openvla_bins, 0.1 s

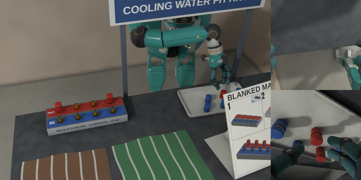R 376 -27 1283, 27 88 38, 73 -45 52, 37, tips 0 -27 145, 12 27 146, -12 26 146. L 727 -263 1258, 1 84 54, -100 5 -5, 126, tips 0 75 145, 12 -74 147, -12 -74 147. Base. Camera 877, -1 -77 -64

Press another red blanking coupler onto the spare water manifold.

128 128 128 128 128 128 74 128 128 128 128 128 128 128 128 128 128 128 128 128 128 128 255 128 128 128 128 128 128 128 128 128 128 128 128
